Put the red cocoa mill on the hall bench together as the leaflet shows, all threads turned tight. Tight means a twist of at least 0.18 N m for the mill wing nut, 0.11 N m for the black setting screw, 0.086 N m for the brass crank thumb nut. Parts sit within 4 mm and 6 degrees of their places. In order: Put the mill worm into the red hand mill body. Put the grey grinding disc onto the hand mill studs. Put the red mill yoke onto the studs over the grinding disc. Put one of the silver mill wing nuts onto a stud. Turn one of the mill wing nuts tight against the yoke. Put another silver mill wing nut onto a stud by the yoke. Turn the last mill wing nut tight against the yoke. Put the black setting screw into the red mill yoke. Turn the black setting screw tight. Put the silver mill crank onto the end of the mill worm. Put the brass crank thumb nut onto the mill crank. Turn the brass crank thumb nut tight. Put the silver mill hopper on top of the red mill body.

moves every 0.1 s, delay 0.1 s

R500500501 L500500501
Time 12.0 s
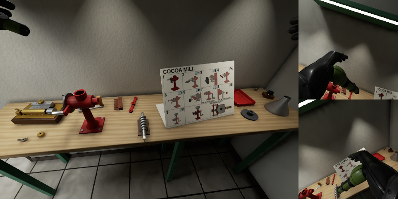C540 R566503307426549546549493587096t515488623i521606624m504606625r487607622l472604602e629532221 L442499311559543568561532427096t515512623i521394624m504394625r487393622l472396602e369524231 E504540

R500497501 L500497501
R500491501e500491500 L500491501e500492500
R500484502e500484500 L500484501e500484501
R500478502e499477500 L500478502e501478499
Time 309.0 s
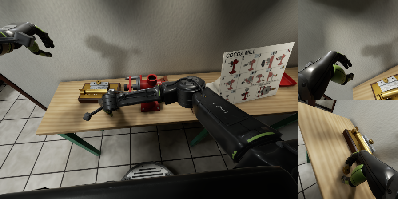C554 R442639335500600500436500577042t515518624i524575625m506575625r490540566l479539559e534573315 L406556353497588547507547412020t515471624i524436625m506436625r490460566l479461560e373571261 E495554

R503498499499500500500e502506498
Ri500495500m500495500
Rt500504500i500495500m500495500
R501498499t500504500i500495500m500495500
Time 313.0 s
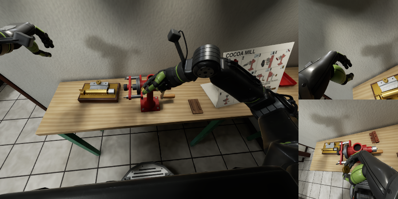C554 R498581326419552473506554584020t515528624i524564626m506562625r490543556l478542551e598578299 L406556353497588547507547412020t515471624i524436625m506436625r490460566l479461560e373571260 E495554

R546508512484516516500
R545514517485514515500
R541519522487510513500
R537523527489508512500
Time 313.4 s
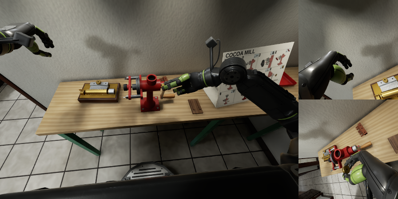C554 R518585333405526484508573568020t515528624i524564626m506562625r490543556l478542551e616578278 L406556353497588547507547412020t515471624i524436625m506436625r490460566l479461560e372571261 E495554

R534526530490506511500
R531528530490505510500
R529529530490505510500
R517523524492504509500
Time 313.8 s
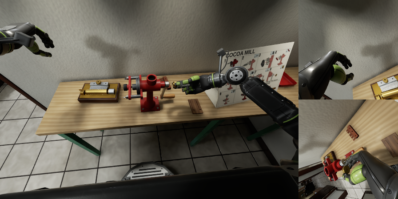C554 R532596346401507490501584555020t515528624i524564626m506562625r490543556l478542551e618580270 L406556354497588547507547412020t515471624i524436625m506436625r490460566l479461560e372572261 E495554

R498513512496503505500
R489504502498501501500t502517496i498489497m500494498
R492499499t502515496i499490497m500495498
hold
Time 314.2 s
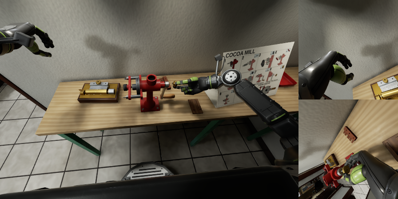C554 R533601351400500493496587550020t515528624i524564626m506562625r490543556l478542551e614586272 L406556353497588547507547412020t515471624i524436625m506436625r490460566l479461560e372571260 E495554

Rt502514496
hold
R500500499
R498500499
R496500498
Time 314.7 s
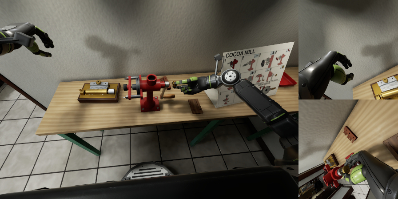C554 R532601351400500493497587550020t515528624i525564626m506562625r490543556l478542551e614586273 L406556353497588547507547412020t515471624i524436625m506436625r490460566l479461560e372571260 E495554

R495499498
R495500499501499500500
R494500499
R494499499
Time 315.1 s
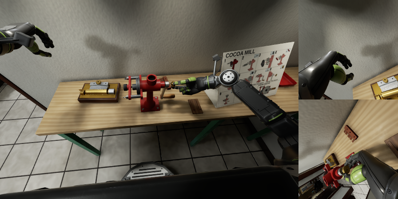C554 R530602351400500492496587550020t515528624i525564626m506562625r490543556l478542551e613587273 L406556353497588547507547412020t515471624i524436625m506436625r490460566l479461560e372571260 E495554

R495498499
R495498498
R495499498
R497499499
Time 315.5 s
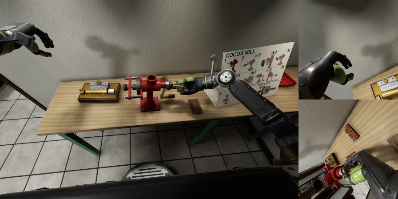C554 R528602351400500492496586550020t515528624i525564626m506562625r490543556l478542551e612587274 L406556353497588547507547412020t515471624i524436625m506436625r490460566l479461560e372571260 E495554

R499499499
R500499499
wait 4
R499499499
hold
hold
R499499499489500499500t503516495i497489496
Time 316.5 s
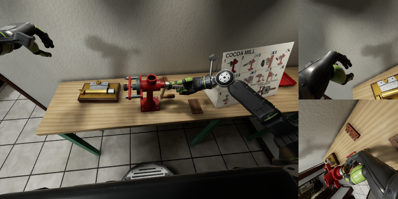C554 R527602351400500492496586550020t515528624i525563626m506562625r490543556l478542551e612587274 L406556353497588547507547412020t515471624i524436625m506436625r490460566l479461560e372571260 E495554

R500499498478500498500
R500499499475499497500t503517495
R500499499477499497500t503518495i498488496m500494498
R500499499486500499500t502519495
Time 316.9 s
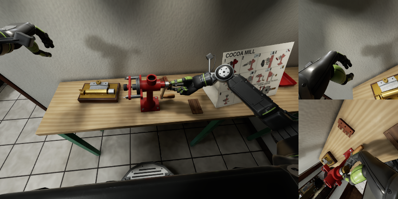C554 R527602351400500492498596526020t515527624i523563625m506562625r490543556l478542551e610585280 L406556353497588547507547412020t515471624i524436625m506436625r490460566l479461560e372571260 E495554

R500499499495500500500t503521494i498487496m500493498
hold
Rt503518495i498488497m500495498
Rt502515496i499490497m500496498
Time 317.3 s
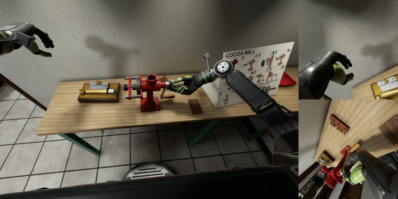C554 R527602351400500492499599514019t515528624i524563626m506561625r490543556l478542551e609585282 L406556353497588547507547412020t515471624i524436625m506436625r490460566l479461560e372571260 E495554

R502499499
R504499499
hold
Rt502517495i498489496m500495498
Rt503519495i497488496m500494498
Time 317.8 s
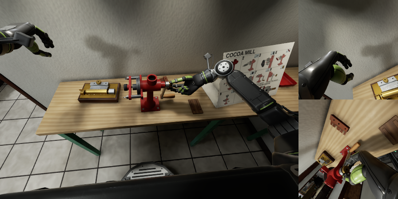C554 R528602351400500492499599514020t515528624i524563626m506562625r490543556l478542551e609585282 L406556353497588547507547412020t515471624i524436625m506436625r490460566l479461560e373571260 E495554

Rt503521493i497487495m500493497
Rt502516496i498490497m500495498
R504499500t501505499i500496499m500498499
R505499500t500499500i501501500m500501500
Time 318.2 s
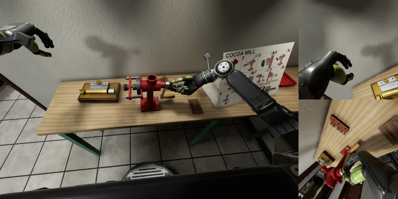C554 R528602351400500492499599514020t515528624i524563626m506562625r490543556l478542551e609585282 L406556353497588547507547412020t515471624i524436625m506436625r490460566l479461560e373571260 E495554

Rt500497500i500503500m500503500
Rt500495500i500505500m500505500
Rt500487499i500514499m500516499r500498504l500499504
R500499499501500500500t500491500i500511500m500513500l500499503
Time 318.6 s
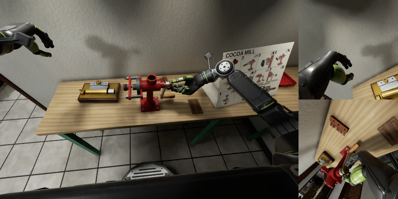C554 R528602351400500492499599514028t515523625i524568626m506566625r490543556l478542551e609584282 L406556353497588547507547412020t515471624i524436625m506436625r490460566l479461560e372571260 E495554

R498499500507500501500t500495500i499507500r500498507l501498506e503499497
R497501500512500502500m500502500r500500504l500500503
R498513494509500501500t500501500r500500504l500501503
R500522490l500500502
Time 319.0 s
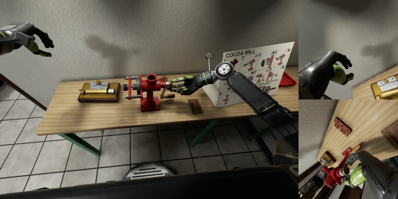C554 R528603351400500492498597525046t515516624i524577626m506577625r490541562l478540556e610584280 L406556353497588547507547412020t515471624i524436625m506436625r490460566l479461560e373571260 E495554

R501512497r500500502
R501499507t501503500r500500502
R499493513l501500501
R499494516t505504500r500499501l501500501
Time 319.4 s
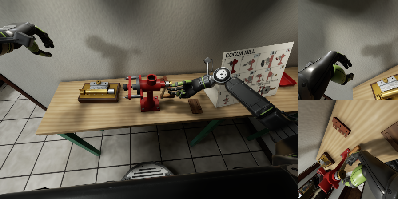C554 R527606352400500491498596526050t509512624i524577626m506577625r490541565l478540558e609586280 L406555354497588547507547412020t515471624i524436625m506436625r490460566l479461560e373571261 E495554

R499498517t508507500
R499498515t507510500l500499501
R500478506t504511499
R501459496t501506500
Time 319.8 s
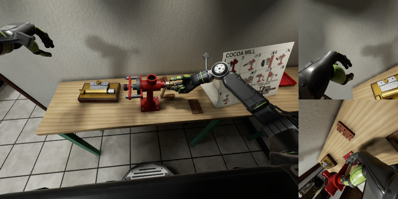C554 R527605357400500492498597526045t517517624i524577626m506577625r490540566l478539559e607587283 L406556354497588547507547412020t515471624i524436625m506436625r490460566l479461560e373571260 E495554

R502471487t498499500
R502496483t497497500l501500500
R502507480
R501505477t499498500m499495500
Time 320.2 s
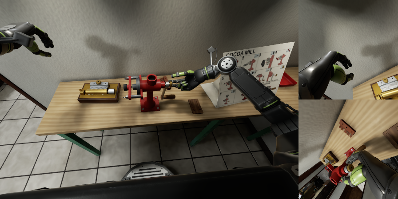C554 R528597353400500492498597526046t516518624i524577626m507582626r490540566l479539560e610583282 L406555353497588547507547412020t515471624i524436625m506436625r490460566l479461560e372571260 E495554

R502501476m499493500
R501503479
R500519496i499493499m500499500
R499535513i500494499m500501500
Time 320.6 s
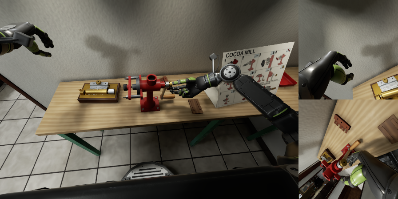C554 R528599345400500492498596526045t515517624i524579626m506575626r490540566l479539559e615582275 L406555353497588547507547412020t515471624i524436625m506436625r490460566l479461560e372571260 E495554

R498525517i500499500m500502500
R498503514
R499493513
R499493515500501500500t506503500
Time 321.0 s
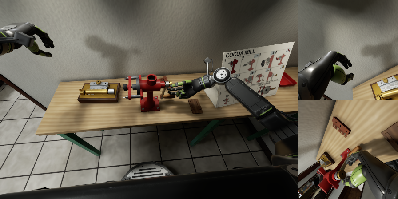C554 R527607351400500491497597526048t509513624i524576625m506577626r490540566l479539559e610587278 L406556354497588547507547412020t515471624i524436625m506436625r490460566l479461560e372571261 E495554

R499497517
R499497516t508509500
R500479507t504510500
R501460496t501505500
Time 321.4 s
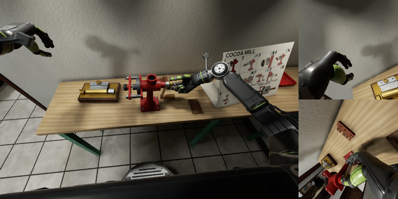C554 R527602357400500492497597525044t517518624i524576626m506577626r490540566l479539559e606586284 L406556353497588547507547412020t515471624i524436625m506436625r490460566l479461560e373571260 E495554

R502471487t498500500
R502495481t498498500
R502507479t498498500
R502506477m499495499e512496484
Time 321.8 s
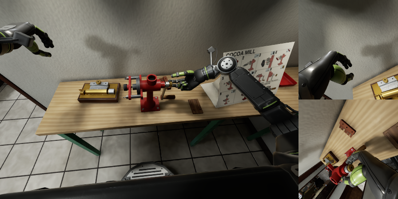C554 R528597352400500492498597526046t516518624i524576626m507582626r490540566l479539559e610583282 L406555353497588547507547412020t515471624i524436625m506436625r490460566l479461560e372571260 E495554

R502502477t499499500m499493499
R501503479
R500519495i499493499m500499500
R499534513i499494499m500501500
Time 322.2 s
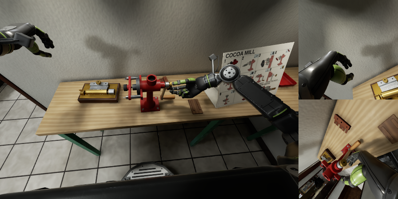C554 R528602345400500492498596526044t515517624i524577625m506575625r490540566l479539559e614583276 L406556353497588547507547412020t515471624i524436625m506436625r490460566l479461560e372572260 E495554

R498525517i500499500
R499503514i500501500
R500493513
R499494515t506503500
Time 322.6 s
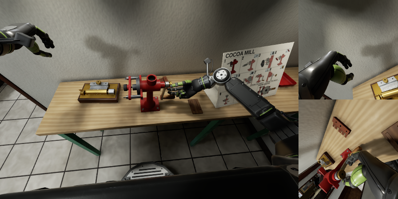C554 R527607351400499491497597526048t510514624i523576625m506577625r490540566l479539559e610587278 L406556354497588547507547412020t515471624i524436625m506436625r490460566l479461560e372572260 E495554

R499498517t508506500
R499497516t508509500
R500478507t504510500
R501460496t501505500
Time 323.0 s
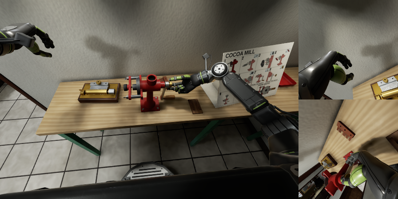C554 R527605357400500492498597526045t517517624i524577625m506577625r490540566l479539559e606587283 L406556354497588547507547412020t515471624i524436625m506436625r490460566l479461560e373572260 E495554

R502472486t498500500
R503496482t497498500
R502506479
R501505477m499495499
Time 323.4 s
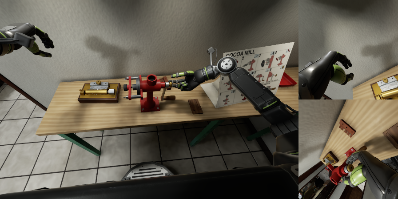C554 R528597352400500492498597526046t516518624i524577625m507582626r490540566l479539559e610583282 L406556353497588547507547412020t515471624i524436625m506436625r490460566l479461560e372571260 E495554

R502502476t500499500m499493499
R502503479i499496500
R500519496i499493500m500499500
R499535513i500494500m500501500
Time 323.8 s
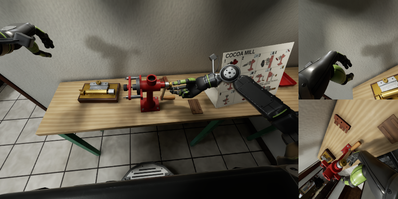C554 R528599344400500492498596526045t515517624i524578625m506575625r490540566l479539559e615583275 L406556353497588547507547412020t515471624i524436625m506436625r490460566l479461560e372572260 E495554

R498525517i500499500
R499503514
R500495507
R500496502i500501500
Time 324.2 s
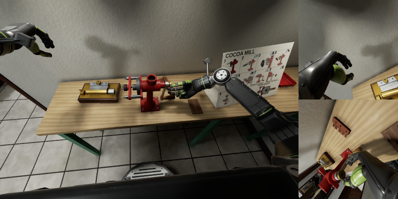C554 R528607350400499491497597526047t510514624i524576625m506576625r490540566l479539559e610587278 L406556354497588547507547412020t515471624i524436625m506436625r490460566l479461560e372572260 E495554

Rt507504500
Rt507505500
Rt508505500
Rt508506500
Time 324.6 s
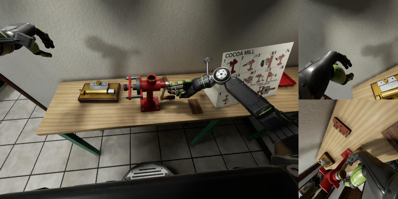C554 R527607351400500491497597526048t511513624i524577625m506577625r490540566l479539559e609587279 L406556354497588547507547412020t515471624i524436625m506436625r490460566l479461560e372572261 E495554

R500499502t508507500
R500498508t508508500
R499497514t508509500
R499499517t509512500
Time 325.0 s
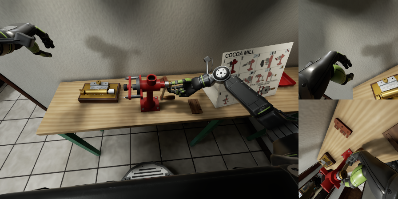C554 R527606353400499492497596527051t514511624i524577625m506577625r490540566l479539559e609587280 L406556354497588547507547412020t515471624i524436625m506436625r490460566l479461560e372572261 E495554

R499497514t505513499
R500476505t501509499
R501459494t496499500
R502474486t494494500
